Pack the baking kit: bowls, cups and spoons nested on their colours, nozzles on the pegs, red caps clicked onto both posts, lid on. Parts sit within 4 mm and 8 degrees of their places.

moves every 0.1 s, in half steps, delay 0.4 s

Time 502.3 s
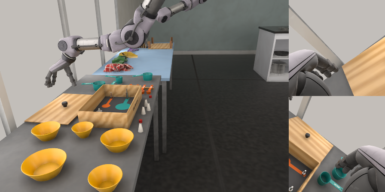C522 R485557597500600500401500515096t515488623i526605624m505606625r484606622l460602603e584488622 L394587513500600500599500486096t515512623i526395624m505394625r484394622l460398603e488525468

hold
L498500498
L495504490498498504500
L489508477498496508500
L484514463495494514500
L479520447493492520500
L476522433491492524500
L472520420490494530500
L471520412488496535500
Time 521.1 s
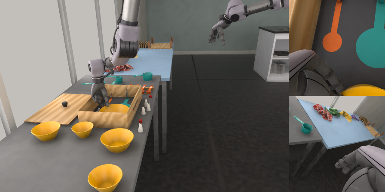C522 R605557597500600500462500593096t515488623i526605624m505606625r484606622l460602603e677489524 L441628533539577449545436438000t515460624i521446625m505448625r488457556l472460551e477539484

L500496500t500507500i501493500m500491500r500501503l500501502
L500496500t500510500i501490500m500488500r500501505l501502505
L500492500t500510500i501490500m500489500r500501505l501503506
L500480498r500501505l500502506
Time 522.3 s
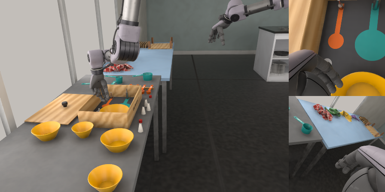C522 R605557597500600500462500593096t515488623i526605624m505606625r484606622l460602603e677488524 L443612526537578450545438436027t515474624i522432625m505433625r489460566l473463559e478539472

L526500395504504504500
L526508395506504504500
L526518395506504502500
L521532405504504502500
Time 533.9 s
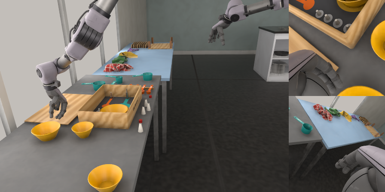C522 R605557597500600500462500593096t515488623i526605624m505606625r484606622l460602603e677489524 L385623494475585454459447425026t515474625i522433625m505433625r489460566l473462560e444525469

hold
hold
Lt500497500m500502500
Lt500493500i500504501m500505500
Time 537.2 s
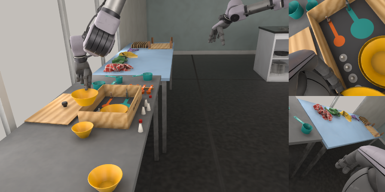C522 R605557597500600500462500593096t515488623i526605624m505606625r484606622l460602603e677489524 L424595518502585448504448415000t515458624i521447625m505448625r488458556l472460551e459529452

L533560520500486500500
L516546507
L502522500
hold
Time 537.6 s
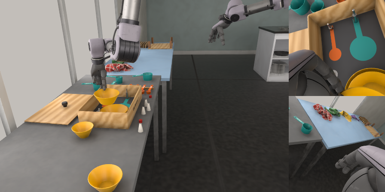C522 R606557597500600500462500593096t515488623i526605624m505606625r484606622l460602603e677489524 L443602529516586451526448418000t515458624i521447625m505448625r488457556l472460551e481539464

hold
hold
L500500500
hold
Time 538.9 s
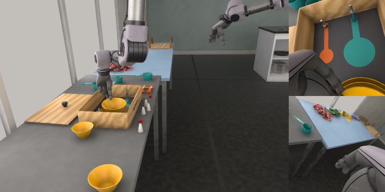C522 R605557597500600500462500593096t515488623i526605624m505606625r484606622l460602603e677489524 L447617531519588457531453417000t515458624i521447625m505448625r488457556l472460551e486540466

hold
Lt504477490i499512495m500511494
L500502500t502491497i500505498m500504498
L500500500t500501500i500499500m500499500
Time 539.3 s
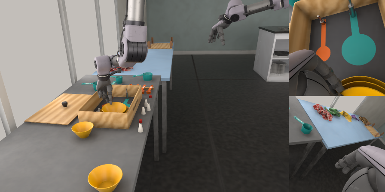C522 R605557597500600500462500593096t515488623i526605624m505606625r484606622l460602603e677489524 L447622530520589458530454417000t515458624i521447625m505448625r488457556l472460551e486540467

hold
L500496500i500499500m500499500
L500494500t500500499m500499500
L500492500t500502500i500498500m500498500
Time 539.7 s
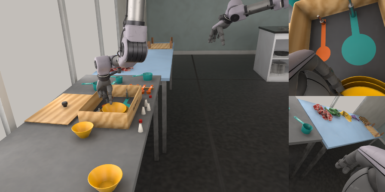C522 R605557597500600500462500593096t515488623i526605624m505606625r484606622l460602603e677489524 L447622530519589458530454417000t515459624i521446625m505448625r488457556l472460551e486540467

L500492500t500507500i501493500m500492500r500501502l500501502
L500492500t500511500i501490500m500490500r500501505l501502505
L500490498t500512500i501489500m500488500r500501505l501503506
L500486498t500509500i501492500m500491500r500501505l500502505
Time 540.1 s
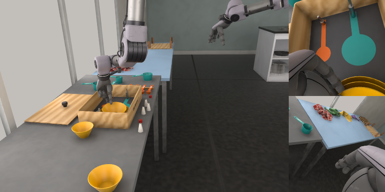C522 R605557597500600500462500593096t515488623i526605624m505606625r484606622l460602603e677489524 L447621530520589458530454417001t515461624i521444625m505445625r488457556l472460551e486540467

L500480500m500495500r500501505l500500504
L500476502r500501505
L500480500
L500488500l500500501
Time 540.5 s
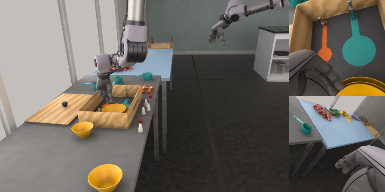C522 R605557597500600500462500593096t515488623i526605624m505606625r484606622l460602603e677489524 L447620530519589458530454417020t515471624i522435625m505436625r488459560l473462555e486540466

L500496500
hold
hold
L500486500t500501500
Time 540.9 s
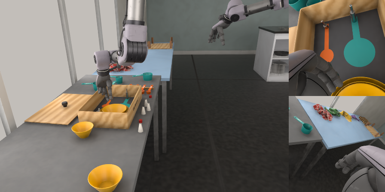C522 R605557597500600500462500593096t515488623i526605624m505606625r484606622l460602603e677489524 L447615530519589458530454417030t515475624i522431625m505431625r489460565l473462559e486540464

L500470500t501494499i500503499m500503499l500500499
L500464500t500500501i500502500m500501500l500501500
L500468500t501497500i500502500m500502500
L500480500t501490498i500506499m500505499r500500498l500500498
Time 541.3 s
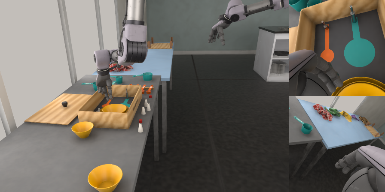C522 R605557597500600500462500593096t515488623i526605624m505606625r484606622l460602603e677489524 L447614530520589458530454417030t515476624i522431625m505431625r489460566l473462560e485539464

Lt500499500i500500501m500501500r500500501l500499500
Lt500502500i500499500m500499500r500500501
Lm500497501l500500501
Lt500503501 B500500501
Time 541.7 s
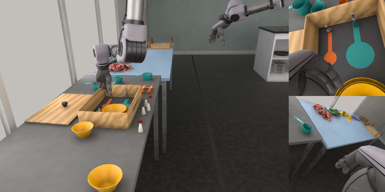C522 R605557597500600500462500593096t515488623i526605624m505606625r484606622l460602603e677489524 L447607530519589458531454417026t515473624i522433625m505433625r489460566l473463560e485539462

B497502507
B493504517
B487506530
B482508542
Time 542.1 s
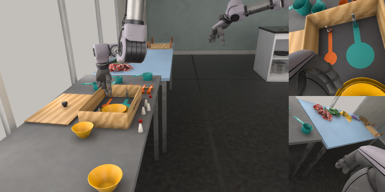C522 R605557597500600500462500593096t515488623i526605624m505606625r484606622l460602603e677489524 L447607530520589458530454417025t515473624i522433625m505433625r489460566l473462559e485539462

B478510552
B474512561
B472512566
B469513572
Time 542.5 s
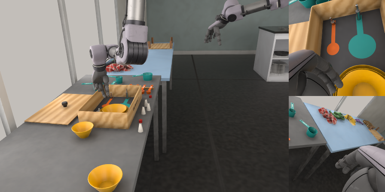C522 R598557596500600500456500590096t515488623i526605624m505606625r484606622l460602603e675489527 L445607519522589459536454419026t515474625i522433625m505432625r489460566l473462559e486539455

B468514574
B468514574
B469513573
B470512571
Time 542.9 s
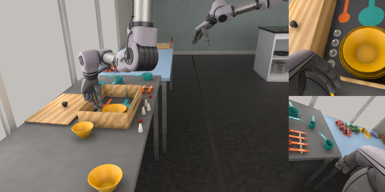C522 R577557590500600500440500580096t515488623i526605624m505606625r484606622l460602603e666489537 L441607485530589465551454427026t515474625i522433625m505432625r489460566l473462559e493539432

B472512565
B476511556
B481509546
B485507537
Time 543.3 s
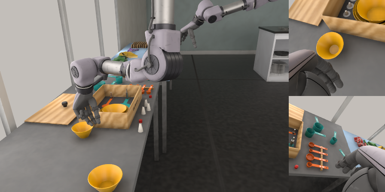C522 R554557579500600500423500564096t515488623i526605624m505606625r484606622l460602603e653489547 L445607446537589472566454441026t515474625i522433625m505432625r489460566l473462559e508539406

B490505524
B495502512
hold
hold
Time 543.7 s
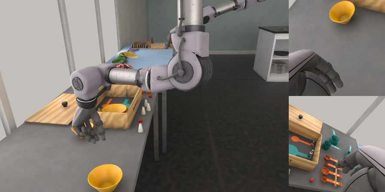C522 R539557567500600500414500551096t515488623i526605624m505606625r484606622l460602603e641489552 L454607418541589479575454452026t515474625i522433625m505432625r489460566l473462559e524539388

hold
hold
hold
L494510496498504498500
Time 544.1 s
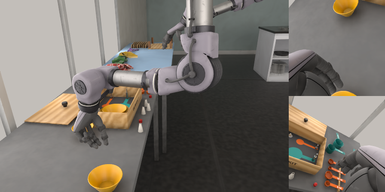C522 R536557565500600500412500548096t515488623i526605624m505606625r484606622l460602603e638489554 L456607413542589480576454455026t515474625i522433625m505432625r489460566l473462559e529539384

L486520491496508498500
L475534487492514496500
L471546482490520493500
L475538487492518496500
L485526489496512498500
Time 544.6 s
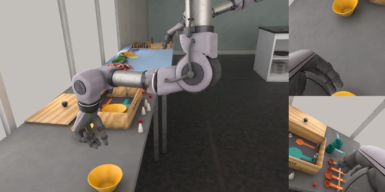C522 R536557565500600500412500548096t515488623i526605624m505606625r484606622l460602603e638489554 L456608413542588479575453454026t515474625i522433625m505432625r489460566l473462559e528539384

L494514496
hold
L500500500498500500500
hold
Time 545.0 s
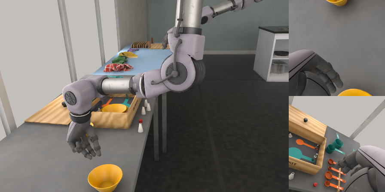C522 R536557565500600500412500548096t515488623i526605624m505606625r484606622l460602603e638489553 L450616409542585469567447448026t515474625i522433625m505432625r489460566l473462559e519540388

L500500500500500500500
L500502500
L500510498
L498522496
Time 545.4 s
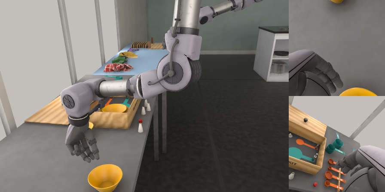C522 R536557565500600500412500548096t515488623i526605624m505606625r484606622l460602603e638489554 L449618408542584467566446447026t515474625i522433625m505432625r489460566l473462559e518540389

L500538494
L500546496500500502500
L500540498
L500528500
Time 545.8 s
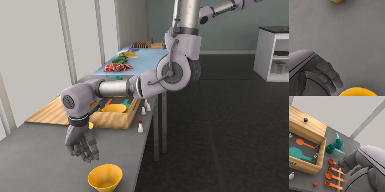C522 R536557565500600500412500548096t515488623i526605624m505606625r484606622l460602603e638489554 L449619408542584467566446447026t515474625i522433625m505432625r489460566l473462559e517540389

L498514500
hold
L500500500
hold
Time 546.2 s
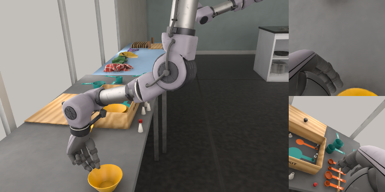C522 R536557565500600500412500548096t515488623i526605624m505606625r484606622l460602603e638489554 L449627407542585467566447447026t515474625i522433625m505432625r489460566l473462559e515540392

Lt500497500i500501500m500502500
Lt500494500i500504500m500505500
Lt500494500m500505500
Lt500494500i500504500m500505500
Lt500495500i500504500m500505500
Lt500495500i500504500m500505500
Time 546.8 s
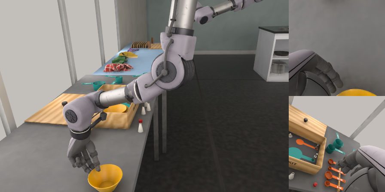C522 R536557565500600500412500548096t515488623i526605624m505606625r484606622l460602603e638489554 L449629407541585467566447447025t515473625i522433625m505433625r489460566l473462559e514540392

Lt500495500i500504500m500505500
Lt500495500i500504500m500505500
Lt500494500i500504500m500505500
Li500505500m500505500
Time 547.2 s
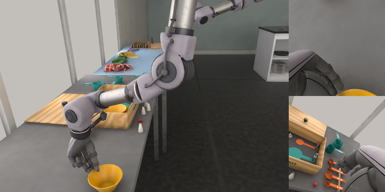C522 R536557565500600500412500548096t515488623i526605624m505606625r484606622l460602603e638489554 L449629407541585467566447447013t515466625i522438625m505439625r489460566l473462559e514540392

L500498500t500498499i500505500m500505499
L500488500t500499499i500505500m500501499
L500474500t500492497i500502499m500504498
L500452500t502479493i499507497m500508496r500500497l500500498
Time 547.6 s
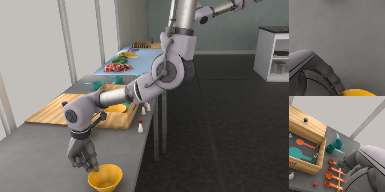C522 R536557565500600500412500548096t515488623i526605624m505606625r484606622l460602603e638489554 L449629407541585467566447447002t515460625i521443625m505445626r489460566l473462559e514540392

L500430498t504469486i499511494m500513493
L500416498t505467484i499515493m500515492r500500497l500500497
L498410500t504469484m500515491r500500497
L498414500t504470485i499516493r500500497l500500498
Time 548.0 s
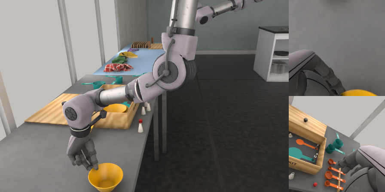C522 R536557565500600500412500548096t515488623i526605624m505606625r484606622l460602603e638489554 L449626407541585467566447447000t515461625i521446626m505447625r489460566l473462559e515540391

L500424500l500500498
L500444500500500498500r500500497l500500498
L500466500
L500482500m500515492r500499497l500499498
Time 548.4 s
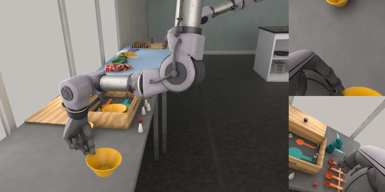C522 R536557565500600500412500548096t515488623i526605624m505606625r484606622l460602603e638489554 L449609407541585467567447447000t515457624i521445625m505447625r489460563l473462556e519539385

L500496500
hold
Lr500499498l500499498
B501499499
